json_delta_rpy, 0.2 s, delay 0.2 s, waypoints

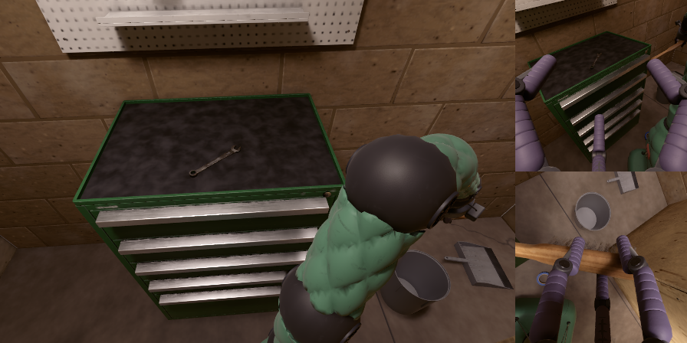R -85 -716 896, -17 -56 -81, -59 -60 54, 42. L 320 81 1219, 18 -98 -7, -92 -19 34, 102. Camera 23 -62 1487, 45 -53 -72, -76 -65 0

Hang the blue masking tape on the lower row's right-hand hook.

{"right": {"position": {"x": 51.5, "y": -26.4, "z": 131.6}, "rotation": {"roll": 9.1, "pitch": -11.3, "yaw": -5.2}, "grip": 0.32}, "left": {"position": {"x": 0.0, "y": -0.5, "z": 0.4}, "rotation": {"roll": 0.0, "pitch": -0.1, "yaw": 0.0}}}
